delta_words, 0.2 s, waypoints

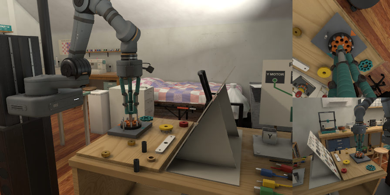R -67 229 868, 0 100 0, -91 0 43, 22. Base. Camera 330, 0 20 98, 100 2 0

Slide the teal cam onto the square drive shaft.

R down 10 tipaway 0 close 5 B500500500
